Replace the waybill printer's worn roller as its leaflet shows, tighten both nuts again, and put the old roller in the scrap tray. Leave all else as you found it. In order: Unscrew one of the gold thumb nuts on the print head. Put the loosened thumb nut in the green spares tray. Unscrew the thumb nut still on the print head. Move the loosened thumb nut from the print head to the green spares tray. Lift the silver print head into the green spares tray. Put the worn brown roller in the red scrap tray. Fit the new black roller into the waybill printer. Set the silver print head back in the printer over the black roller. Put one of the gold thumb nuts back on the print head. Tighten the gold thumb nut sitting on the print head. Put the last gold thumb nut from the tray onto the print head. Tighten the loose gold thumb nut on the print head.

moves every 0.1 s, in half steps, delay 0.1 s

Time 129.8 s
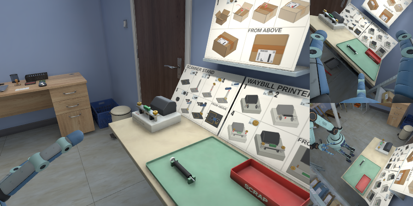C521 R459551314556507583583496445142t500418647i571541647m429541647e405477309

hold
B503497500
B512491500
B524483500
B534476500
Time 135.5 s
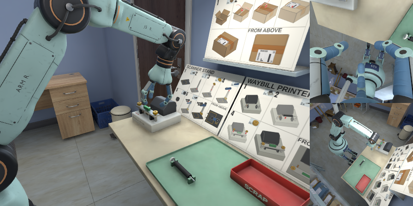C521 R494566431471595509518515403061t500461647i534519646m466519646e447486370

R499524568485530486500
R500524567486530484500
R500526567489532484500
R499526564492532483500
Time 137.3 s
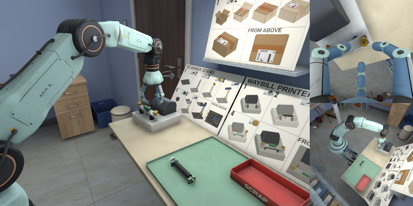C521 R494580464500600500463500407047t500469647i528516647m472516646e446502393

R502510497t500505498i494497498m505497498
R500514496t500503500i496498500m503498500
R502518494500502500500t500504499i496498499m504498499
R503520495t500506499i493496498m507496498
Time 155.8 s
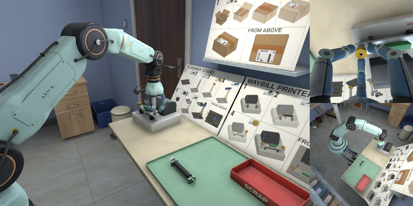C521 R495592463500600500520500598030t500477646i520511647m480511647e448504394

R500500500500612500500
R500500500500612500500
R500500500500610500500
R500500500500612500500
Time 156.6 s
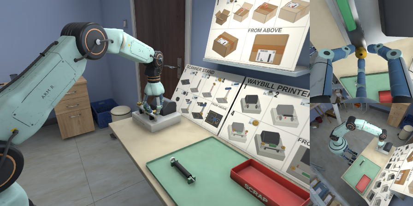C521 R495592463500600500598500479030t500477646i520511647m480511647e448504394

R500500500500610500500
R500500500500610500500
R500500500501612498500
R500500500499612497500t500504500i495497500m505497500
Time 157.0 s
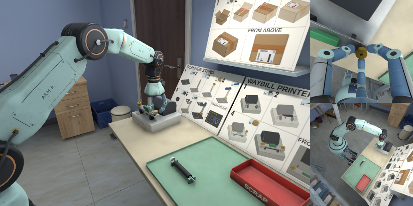C521 R495592463500600500551500414030t500477646i520511647m480511647e448504394

R500500500498610499500
R500500500500600500500t500504501m505497500
R500500500501564498500t500504500i495497499m501499499
R500500500500524500500t500501500i498499499m502498499
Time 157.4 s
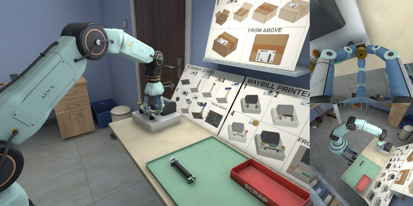C521 R495592463500600500467500406023t500480647i517509647m483510648e448504394

R500500500500504500500t500504498i493497497m507495497
Rt500507496i489495494m512493494
Rt500508496
R500500500500492500500t500507497i489495495m511494495
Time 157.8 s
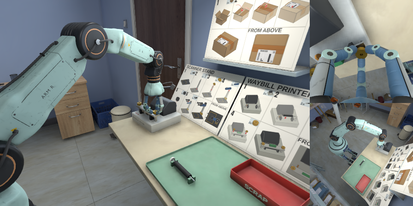C521 R495592463500600500462500407020t500481646i516508647m484509647e448504394

R500498500500454500500
R500498500500412500500
R500500500499392502500t500507497i489494495m512495495
R500500500499388502500t500508497i488493494m514495494
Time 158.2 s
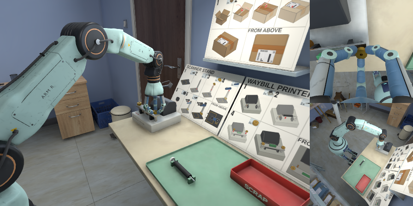C521 R495592463500600500505500400020t500482646i515509647m484508647e448504394

R500498500500388500500t500510496i487492493m515494493
R500498500502388501500t500510495i486492492m516494492
R500500500501390503500
R500498500499388502500
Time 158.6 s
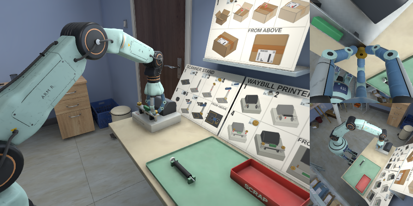C521 R495592463500600500578500437019t500482646i515509646m484508647e448504394

R500498500500388500500
R500498500500390500500
R500498500500388500500
R500498500499390502500
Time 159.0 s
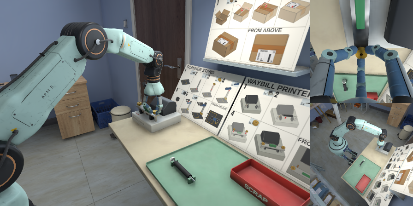C521 R495592463500600500599500516019t500482646i515509646m484508647e448504394

R500498500499390502500
R500498500501390503500i487491493m516495493
R500498500501390503500
R500498500500390500500
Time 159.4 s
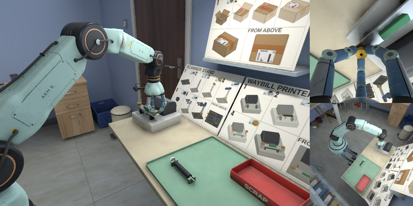C521 R495592463500600500554500584019t500482646i515508646m484509647e448504394

R500498500500390500500
R500498500500390500500
R500500500499388502500
R500498500499390502500
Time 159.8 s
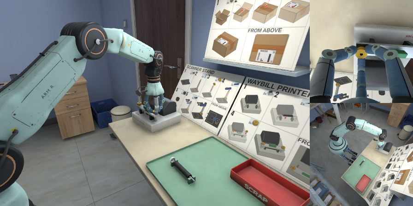C521 R495592463500600500474500597019t500482646i516508647m485509647e448504394

R500498500500390500500
R500500500500390500500
R500498500500388500500
R500498500500390500500
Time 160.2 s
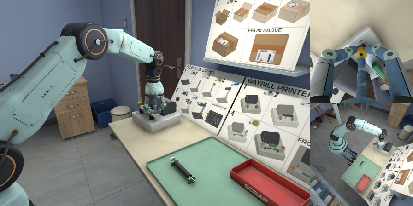C521 R495592463500600500411500546019t500482646i516508647m485509647e448504394

R500498500500390500500i485493493m515495493
R500498500500388500500t500507497i489495495m511496495
R500500500500388500500t500503499i496498498m504499498
R500500500500404500500t500499500i501500500m499500500
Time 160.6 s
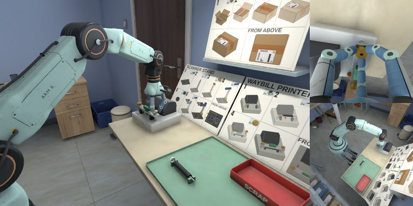C521 R495592463500600500407500465020t500482646i516508647m485509647e448504394

R500500500500482500500t500497500i503501500m498501500
R500500500500566500500t500496500i504501500m497502500
R500500500500604500500
R500500500500610500500t500499500i502502500m497502500
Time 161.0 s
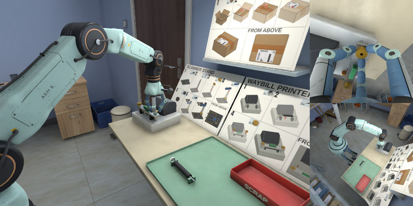C521 R495592463500600500408500460025t500479646i519509647m483510647e448504394

R500500500498612499500
R500500500498610499500t500500501
R500500500501610498500
R500500500501612498500t500499500
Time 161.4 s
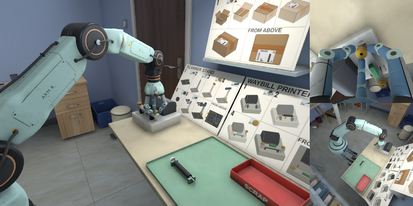C521 R495592463500600500413500550030t500478647i521511647m480512647e448504394

R500500500500612500500
R500500500500612500500
R500500500500612500500
R500500500500610500500
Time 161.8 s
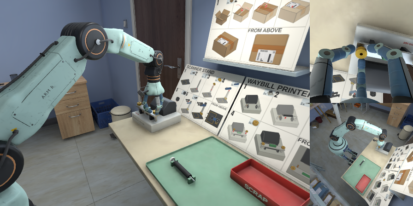C521 R495592463500600500480500598031t500477646i521511647m480512647e448504394

R500500500500610500500
R500500500501610498500
R500500500501610498500
R500500500500612500500t500504500i494498499m505497499
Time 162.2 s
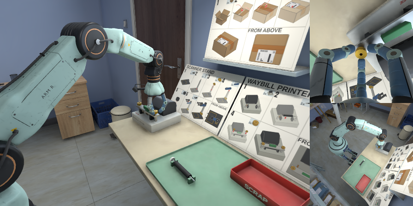C521 R495592463500600500559500581031t500477646i521511647m480512647e448504394

R500500500500610500500
R500500500500602500500t500504501i495498500m505497500
R500500500500564500500t500504500i496498500m504497500
Rt500505500i501500500m499499500
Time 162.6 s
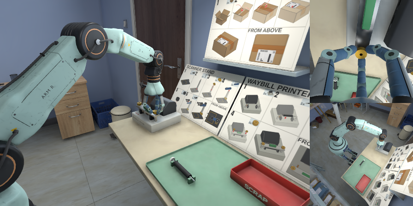C521 R495592463500600500597500523023t500480647i517510647m483511647e448504394

Rt500503499i497498498m503497498
Rt500506497i491495496m508494496
R500500500500492500500t500510495i486492493m514491493
R500500500500454500500t500511494i485492492m515490492
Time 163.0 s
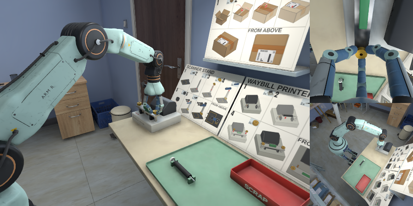C521 R495592463500600500599500514020t500482647i515509647m484510647e448504394

R500500500500412500500t500507497i490494495m510493495
R500498500500394500500t500508497
R500498500500392500500t500509496i489492494m512493494
R501500498500390500500t500511495i488492493m514492493
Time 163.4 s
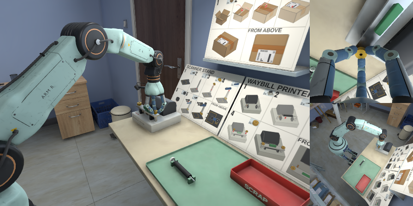C521 R495592463500600500571500571019t500482647i515509646m485509647e448504394

R501500498499388502500i487491493
R500498500499388502500
R500498500500390500500
R501500498500390500500
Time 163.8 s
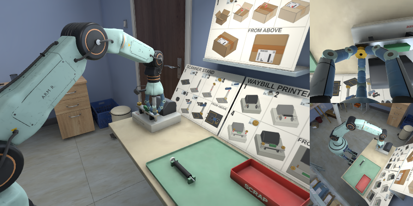C521 R495592463500600500494500600019t500482647i515509646m485510646e448504394

R500500500500390500500
R500500500499388502500
R500498500499390502500
R502500501500390500500
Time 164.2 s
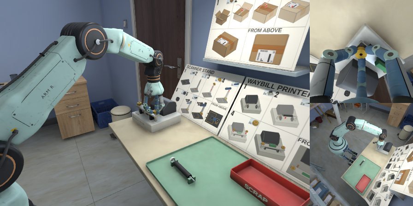C521 R495592463500600500423500563019t500482646i515509646m485510646e448504394

R502500501500388500500
R500500500500390500500
R500500500500388500500
R500498500500390500500
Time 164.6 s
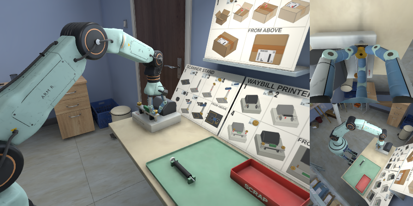C521 R495592463500600500401500484019t500482646i515509646m486510646e448504394

R500500500499398502500
R500500500499436502500
hold
Rt500509496i489493494m511492494
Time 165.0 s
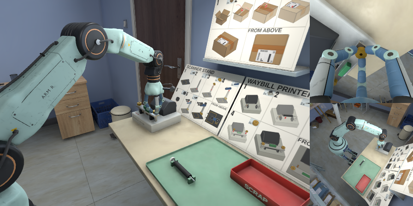C521 R495592463500600499427500432019t500482646i515508646m486510646e448504394

Rt500508496i491494495m508493495
hold
R502496501
R502492501
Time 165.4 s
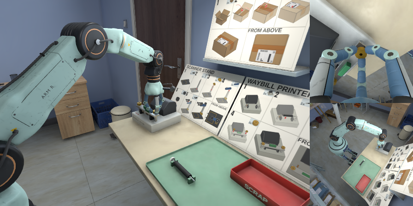C521 R495592463500600500427500432019t500482646i515508646m485510646e448504394

R500490500
R500490500
R500492500
hold
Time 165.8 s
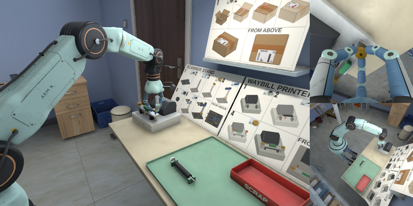C521 R495590463500600500427500432019t500482646i515509646m485509646e448504394

hold
hold
R500496500
R501492498500504500500
R510486492500516500500
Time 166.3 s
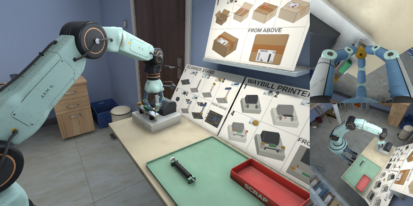C521 R495589463500600500427500432019t500482646i515509646m485509646e448504394

R520484484500532500500
R532486476501554498500
R542492468501574498500m510494495
R549500460500586500500t500510496i490493495m511493494
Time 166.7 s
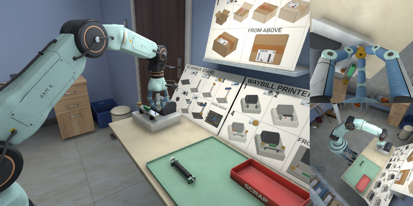C521 R501586459500600500409500459019t500482646i515509646m485509646e449502392

R553506458499594502500t500511495i488492493m513492493
R556512458497598501500i487492493
R557514456498598499500
R558518454498600499500
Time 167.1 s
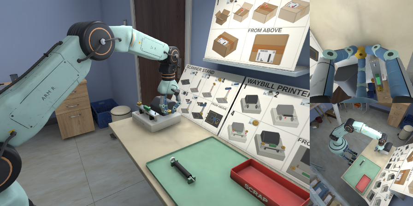C521 R511587451499600499402499519019t500482646i515508646m485510646e454504389

R557518456498600499500t500512495
R557518456498600499500
R557520456499600497500
R557522456498600496500
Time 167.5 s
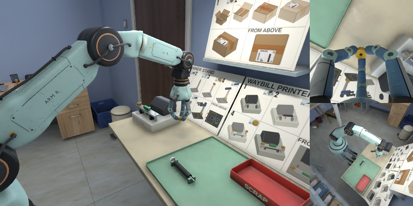C521 R525592439499600499450500587019t500482646i515508646m485510646e461508385

R555526455498598499500
R557528456499600497500
R557530456499600497500
R557532456499600497500
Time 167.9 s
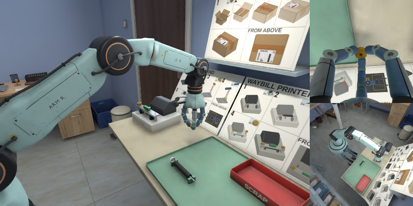C521 R538598430499600499523501597019t500482646i515508646m485510646e468514382

R554534457499594497500
R548538462501582498500
R537538472501564498500
R525536480501546498500
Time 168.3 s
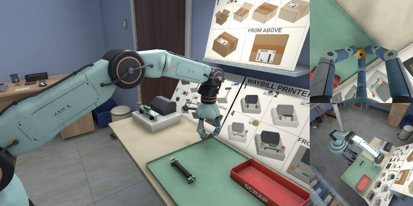C521 R549605421499600500578501563019t500482646i515508646m485510646e475522379

R515534488499528497500
R506526494t500510496i490493495m510492495
R501516498501502498500t500508497i492494496m508493496
R500508500
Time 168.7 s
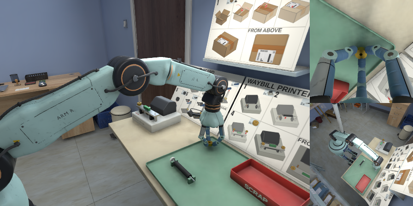C521 R552612419500600500588500548019t500482647i515508646m485510646e478527378

hold
Rt500509496
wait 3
R500502500
R500506500
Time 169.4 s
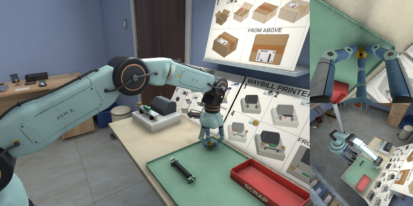C521 R552613419500600500588500548019t500482647i515508646m485509646e478527378

R500510500
R500512500
R500512500
R500500500t500510496i491493496m510493495
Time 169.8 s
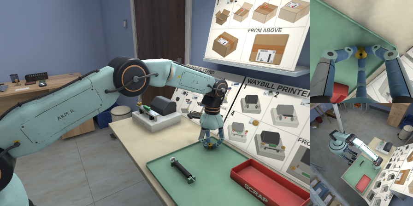C521 R552614419500600500588500548019t500482647i515508646m485509646e478528378

Rt500510495i490493495m511493494
hold
hold
hold
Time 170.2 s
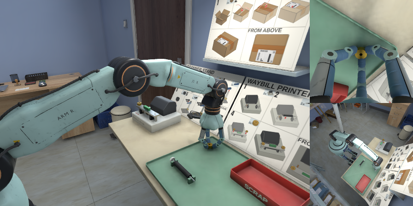C521 R552614419500600500588500548019t500482646i515508646m485510646e478528378

hold
R498498499t500509496i491494495m509493495
Rt500504498i496497498m504497498
R500498500t500499500i501500500m499500500
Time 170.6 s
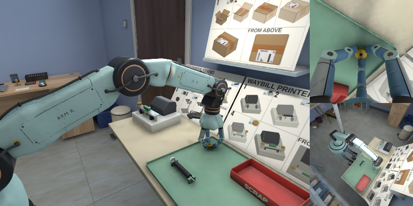C521 R552614419500600500588500548019t500482646i515508646m485510646e478527378

R502496501t500497500i502501500m498501500
R500492500t500496500i504502500m496502500
R499488502t500494500i506504500m495503500
R495478504499504502500i505503500m495502500
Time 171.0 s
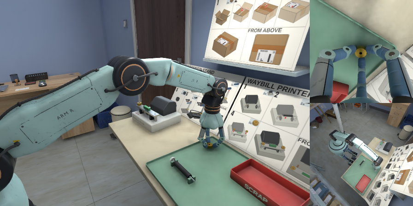C521 R552613419500600500588500548026t500478646i518510647m482511646e478527378

R492470509499508502500t500498500i503502500m497501500
R479462522499518502500
R463454535499530502500
R446452553496546502500
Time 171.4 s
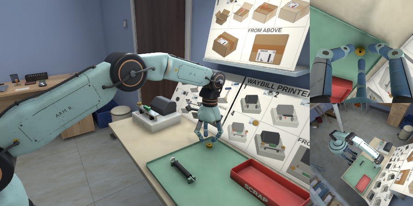C521 R549607421499600500591501541034t500475646i522512647m479513646e476524379

R433454566496556502500
R422458576496564502500
R418462578496566502500
R417464580496568500500
